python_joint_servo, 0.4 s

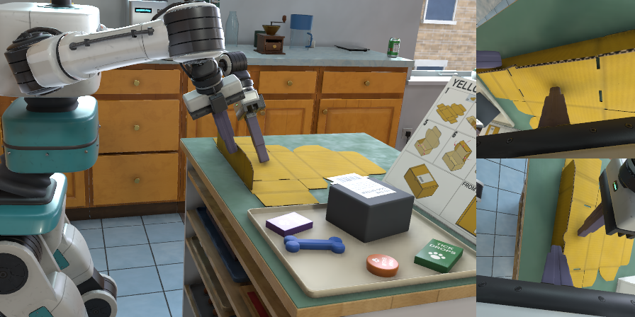R joints 109 35 -106 123 -103 65 -4, 446 -61 67, 38 20 -90, 92 5 39, 0. L joints 84 28 -90 92 -99 58 -117, 546 -1 18, 27 -43 -86, 10 90 -42, 0. Torso joints 337. Base. Camera 187 -1207 433, 22 92 -32, 97 -22 6
right.servo_j([1.894, 0.611, -1.852, 2.139, -1.793, 1.131, -0.062])
right.gripper.move(0.000)
left.servo_j([1.470, 0.494, -1.567, 1.613, -1.725, 1.004, -2.035])
left.gripper.move(0.000)
torso.move(0.337)
base.move(0.000, 0.000, 0.000)

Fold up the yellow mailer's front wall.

right.servo_j([1.827, 0.630, -1.896, 2.001, -1.814, 0.979, -0.204])
left.servo_j([1.460, 0.484, -1.578, 1.598, -1.712, 1.015, -2.046])
torso.move(0.334)
